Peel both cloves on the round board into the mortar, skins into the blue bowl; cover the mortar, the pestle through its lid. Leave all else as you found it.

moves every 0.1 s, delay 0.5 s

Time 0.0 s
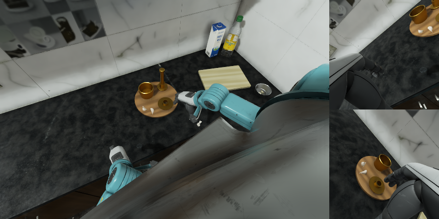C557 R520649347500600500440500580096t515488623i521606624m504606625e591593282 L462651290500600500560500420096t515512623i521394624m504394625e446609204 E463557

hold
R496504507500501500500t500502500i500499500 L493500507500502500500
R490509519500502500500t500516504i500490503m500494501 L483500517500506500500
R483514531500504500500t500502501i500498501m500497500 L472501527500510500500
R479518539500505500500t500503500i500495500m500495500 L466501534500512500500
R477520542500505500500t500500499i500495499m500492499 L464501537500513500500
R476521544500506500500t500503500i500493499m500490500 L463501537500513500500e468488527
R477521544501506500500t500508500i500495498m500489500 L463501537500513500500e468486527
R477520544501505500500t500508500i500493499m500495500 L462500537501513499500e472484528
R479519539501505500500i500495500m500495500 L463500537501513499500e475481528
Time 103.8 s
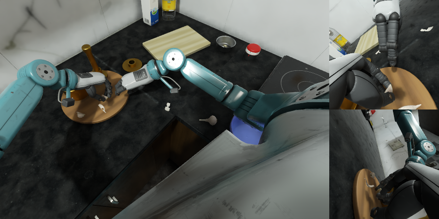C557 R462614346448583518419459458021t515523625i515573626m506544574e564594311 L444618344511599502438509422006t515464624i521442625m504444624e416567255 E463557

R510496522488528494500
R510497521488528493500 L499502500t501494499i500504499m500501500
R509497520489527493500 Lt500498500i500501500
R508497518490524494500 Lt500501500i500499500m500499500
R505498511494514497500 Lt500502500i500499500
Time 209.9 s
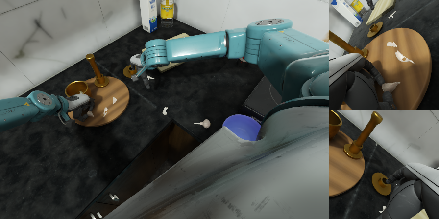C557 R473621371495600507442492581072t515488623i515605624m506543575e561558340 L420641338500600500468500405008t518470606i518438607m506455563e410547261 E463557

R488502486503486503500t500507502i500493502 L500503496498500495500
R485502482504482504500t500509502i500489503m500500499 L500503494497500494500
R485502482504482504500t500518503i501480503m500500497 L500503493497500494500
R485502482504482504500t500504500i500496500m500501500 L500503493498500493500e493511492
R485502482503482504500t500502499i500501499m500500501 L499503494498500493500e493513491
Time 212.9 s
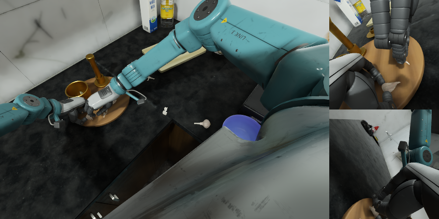C557 R433627328452588496428458445000t516536623i516558624m506544574e526548341 L421641334518598494468500405008t518469606i518437608m506455563e406554256 E463557

Rt499496501i499504501m500500501
R500501500m500500502
Rt500494502m500500502
hold
R500501501
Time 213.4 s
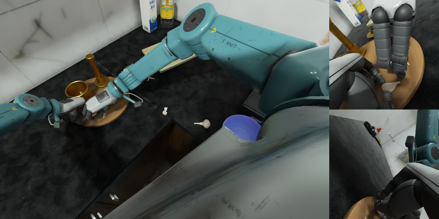C557 R430632328452588494429458443000t516542623i517553624m506544573e521553338 L421641334518598494468500405008t518469606i518437608m506455563e406554256 E463557

R500504502i500501501
R499506503
R498507503
R498506502
R499504501
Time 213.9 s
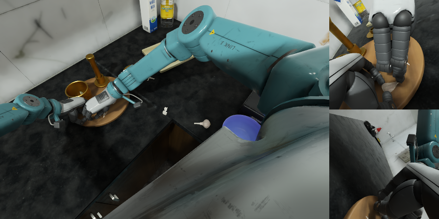C557 R430632328452588495429458443000t515536624i516557625m506544574e521553338 L421641334518598494468500405008t518469606i518437608m506455563e406554256 E463557

R499503500 Lt501490496i503513493
R499503500
hold
Rt500497501 Lt500493497i500506498
Lt500495498i500503501
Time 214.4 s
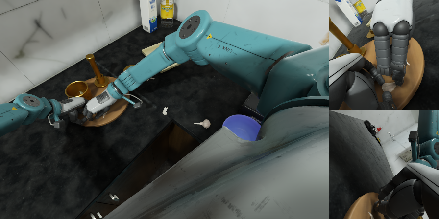C557 R429635329452587494429458443000t515538624i516558626m506544574e519555337 L421641334518598494468500405008t518469606i518437608m506455563e406554256 E463557

Rt500496501 Lt499507503i498495505m500500503
Lt499502503i499500504m500501512
Lt499500503
Rt500495501 Lt499499502i500502502
Lt500498501
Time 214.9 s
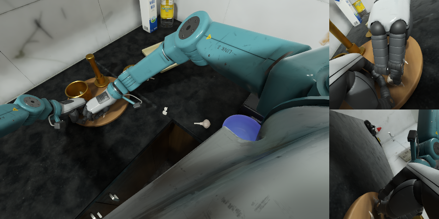C557 R429635329452588495429458443000t515538624i516558626m506544574e519555336 L421641333518598494468500405000t519460603i520448603m506455563e406555256 E463557

R500500500 L500501500t500496500
Rt500495501 L500501500
R500501501 Lt500498500
Rt500496501 Lt501497498i501505497m500500498
Lt501492495i502509494m500500497
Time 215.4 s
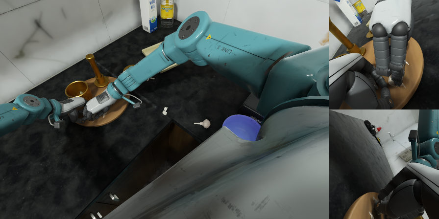C557 R429635329452587495429458443000t515538624i516558626m506544574e519555337 L421641334518598494468500405000t518462606i519448608m506457574e406554256 E463557

Lt502486491i503514490m500500497
Lt504478483i505521483m500500497e498505497
Lt505473478i506524478m500500497e497509494
Lt505473477m500500497e497511493
Lt505472477m500500497e498511493
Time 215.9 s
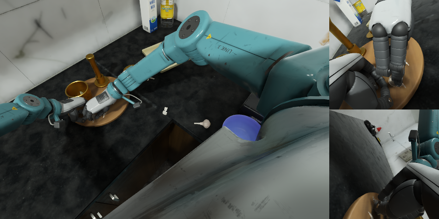C557 R429634329452588494429458443000t515536624i516558626m506544574e519555337 L421641334518598494468500405000t518460606i519449608m506457573e406554256 E463557

Lt505474478i506523479m500500497e498512493
Lt504476481i505521482m500500497e498512493
Lt503481485i504517486m500500497e500513493
Rt500497501 Lt503484488i504514489m500500497e501514493
Lt502486489i503512490m500500497e502514494
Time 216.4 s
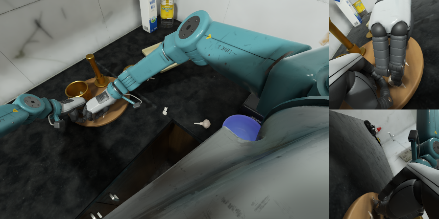C557 R429634329452588495429458443000t515536624i516558626m506544574e519555337 L421641334518598494468500405000t518459606i520450607m507456569e405557254 E463557

Lt502488490i503510491m500500497e503514494
Lt502490492i503508493m500499497e504514494
Lt501495496i502504497m500499497e505515495
Lt500500499i501500500m500499497e506515495
Lt499502500i500498501m500499501e508514496
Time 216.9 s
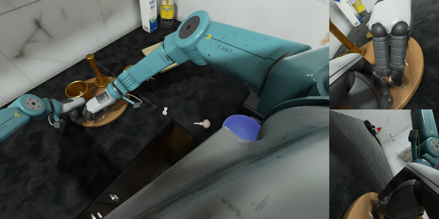C557 R429634329452588494429458443000t515536624i516558626m506544574e519555337 L421641334518598494468500405000t518459606i519450607m507456564e405563250 E463557

R501498501 L500499501t499504500i499496501m500499503
R502491502 L500497500t499512502i499488502m500501505e502505498
R508485503500502498500t500499500 L499495500t499520502i497478502m500502509
R517483505500505495500t500502499 L500493500t499520501i497478500m500503510
R526485507499508492500 L500491500t499513501i497486499m500501508
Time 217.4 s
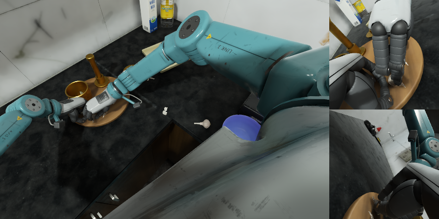C557 R429634329452588495429458443000t515536624i516558626m506544574e519555337 L421641333518598494468500405000t518459605i521449606m507455559e407570247 E463557

R532486509499510489500 L500492500t500505499i499495499m500499505
R532487509500510489500t500501500 L503494498501499502500t500501499
R528488507500508490500 L508496494501497505500i500501500
R520492504499505493500 L514498491502496507500e491510482
R509496502 L518497491503496507500t500499500e509531479
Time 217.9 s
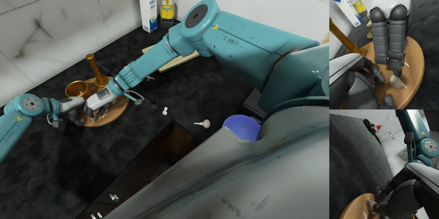C557 R433630330455589496426460445002t515534625i516558626m506544574e524549340 L421639333518598494468500405021t516479607i518428609m507457569e408573246 E463557

R502500501500501499500 L516497491503495508500e529547478
L511498490502494509500i500501500e538546481
R500500500 L507499492502495507500e531530487
L503500496501497504500e516513494
Le505503499
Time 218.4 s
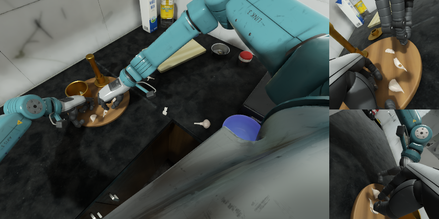C557 R448623335471596501413474458000t515536624i516558626m506544574e534535344 L425636331510599497471500404028t516483607i517423608m507456574e405578239 E463557

hold
hold
L500502506501500500500
L499506511503499500500
L499510509
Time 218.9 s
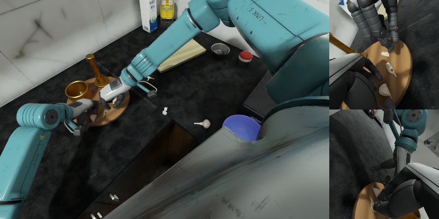C557 R448624335471596501413474459000t515536624i516558626m506544574e534535344 L429635328500600500479500402027t516482607i517424608m507456574e417591233 E463557

L499512504
L500508501
hold
hold
hold
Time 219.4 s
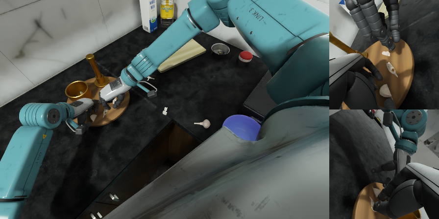C557 R448624335471596501413474458000t515536624i516558626m506544574e534535344 L428636330500600502480502402027t516482607i517424608m507456574e418591234 E463557

L500502500501499500500
L499504500
L499505500
L500506500500500499500
L500500500500500500500
hold
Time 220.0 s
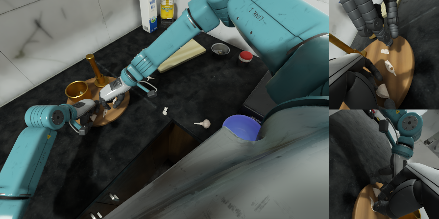C557 R448624335471596501413474458000t515536624i516558626m506544574e534535344 L428639331500600503480503402027t516482607i517424608m507456574e419591235 E463557

hold
hold
hold
hold
hold
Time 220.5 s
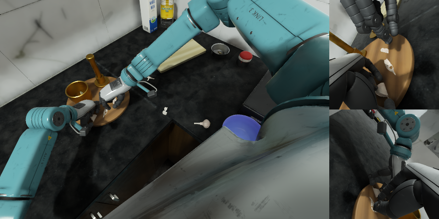C557 R448624335471596502413474458000t515536624i516558626m506544574e534535344 L428641331500600504481504402027t516482606i517424608m507456574e419592235 E463557

hold
hold
hold
hold
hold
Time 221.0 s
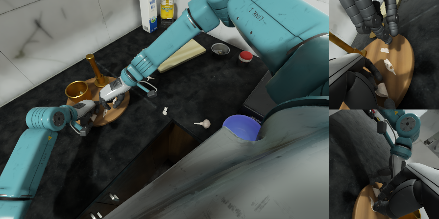C557 R448624335471596501413474458000t515536624i516558626m506544574e534535344 L428640331500600504481504402027t516482607i517424608m507456574e419592235 E463557

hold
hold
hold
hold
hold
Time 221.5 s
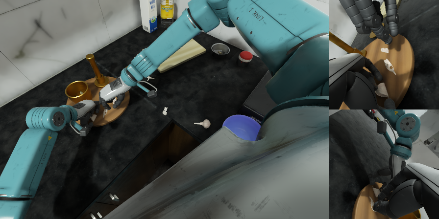C557 R448624335471596501413474458000t515536624i516558626m506544574e534535344 L428640331500600504481504402027t516482607i517424608m507456574e419592235 E463557

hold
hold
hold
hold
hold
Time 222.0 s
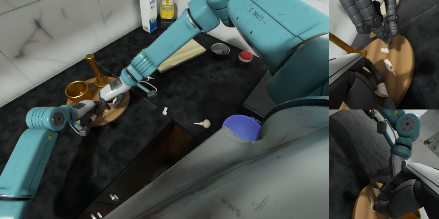C557 R448624335471596501413474458000t515536624i516558626m506544574e534535344 L428640331500600504481504402027t516482607i517424608m507456574e419592235 E463557

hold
Lt500499500i500501500
L500500500500500499500t500495500i500505500
Li500505500
Li500505500
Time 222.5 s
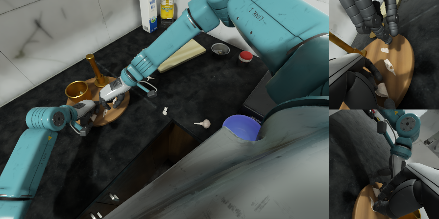C557 R448624335471596501413474458000t515536624i516558626m506544574e534535344 L428640331500600504481504402027t516482607i517424608m507456574e419592235 E463557

Lt501498500i501505500
Li501505500
Lt500503500i500501500
L500501500t499500499i500502499m500500499
Lm500500497
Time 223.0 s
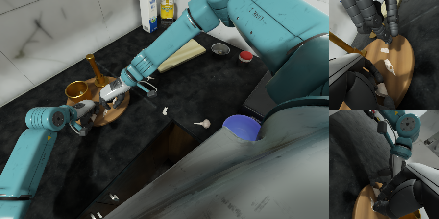C557 R448624335471596501413474458000t515536624i516558626m506544574e534535344 L428640331501600504481504402020t516478607i517429608m507456574e419592235 E463557

Lt500497499i500504499
L500500500m500500497
Lm500500497
Lm500500497
Lm500500497
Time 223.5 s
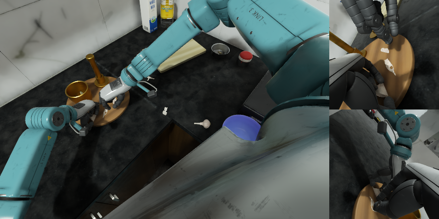C557 R448624335471596501413474458000t515536624i516558626m506544574e534535344 L428641331501600504481504402019t516479606i517432608m507456573e419592235 E463557

hold
Li501504498
Lm500500499
hold
hold
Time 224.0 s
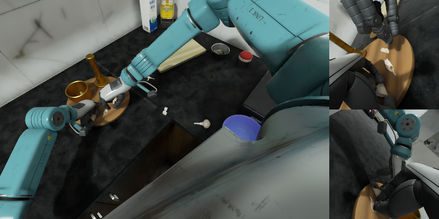C557 R448624335471596501413474458000t515536624i516558626m506544574e534535344 L428640331501600504481504402019t517478607i517432608m507456568e419592235 E463557

hold
hold
hold
hold
hold
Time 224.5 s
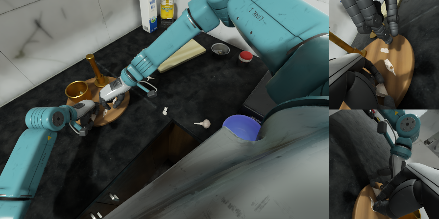C557 R448624335471596501413474458000t515536624i516558626m506544574e534535344 L428641331501600504481504402019t517478607i517432608m507456566e419592235 E463557

hold
hold
hold
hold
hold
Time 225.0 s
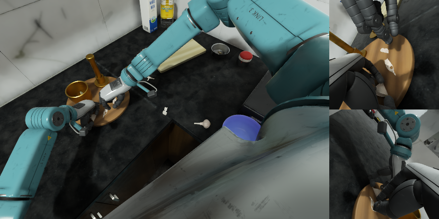C557 R448624335471596501413474458000t515536624i516558626m506544574e534535344 L428641331501600504481504402019t517478607i517432608m507456566e419592235 E463557

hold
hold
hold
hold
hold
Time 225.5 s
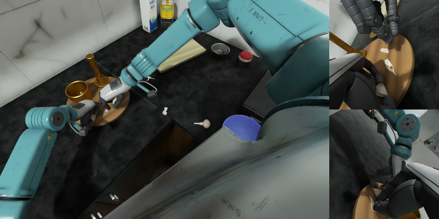C557 R448624335471596501413474458000t515536624i516558626m506544574e534535344 L428641331501600504481504402019t517478607i517432608m507456566e419592235 E463557

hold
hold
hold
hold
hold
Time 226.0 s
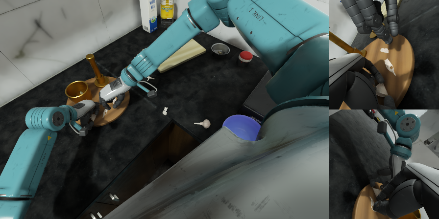C557 R448624335471596501413474458000t515536624i516558626m506544574e534535344 L428641331501600504481504402019t517478607i517432608m507456566e419592235 E463557

Lt499497499i501505498
L500501500t499495498i501507497
Lt499493498i501509497m500499498
Li501509496
Lt499497499i501507498
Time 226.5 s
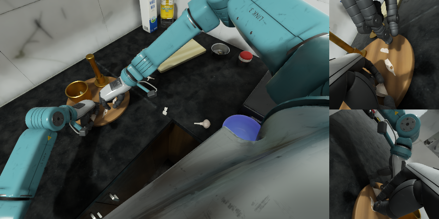C557 R448624335471596501413474458000t515536624i516558626m506544574e534535344 L428641331501600504481504402019t517478607i517432608m507456566e419592235 E463557

Lt499498499i501505498m500500501
Lm500501502
Lm500501503
hold
hold
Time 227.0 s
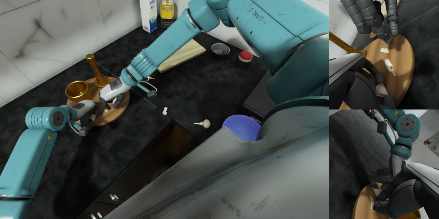C557 R448624335471596501413474458000t515536624i516558626m506544574e534535344 L428640331501600504481504402018t517477607i517432608m507455564e419592235 E463557

Lm500500501
hold
hold
hold
hold
hold
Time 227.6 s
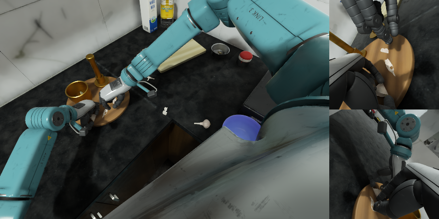C557 R448624335471596501413474458000t515536624i516558626m506544574e534535344 L428640331501600504481504402018t517477607i517432608m507456567e419592235 E463557

hold
hold
hold
hold
hold
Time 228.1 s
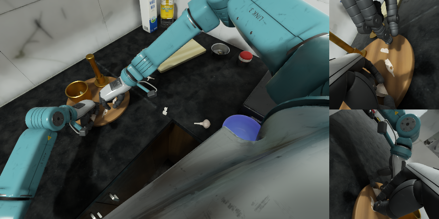C557 R448624335471596501413474458000t515536624i516558626m506544574e534535344 L428640331501600504481504402018t517477607i517432608m507456568e419592235 E463557

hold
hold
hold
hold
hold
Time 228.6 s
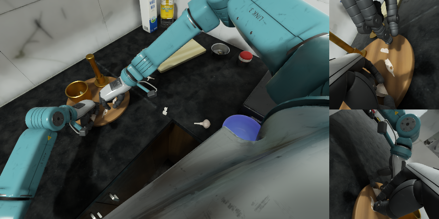C557 R448624335471596501413474458000t515536624i516558626m506544574e534535344 L428640331501600504481504402018t517477607i517432608m507456568e419592235 E463557

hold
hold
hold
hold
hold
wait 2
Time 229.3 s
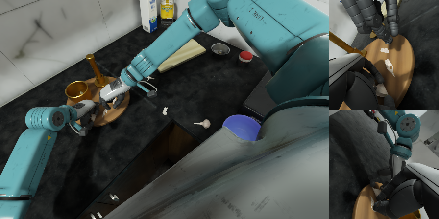C557 R448624335471596501413474458000t515536624i516558626m506544574e534535344 L428640331501600504481504402018t517477607i517432608m507456568e419592235 E463557

Lm500500501
hold
hold
hold
hold
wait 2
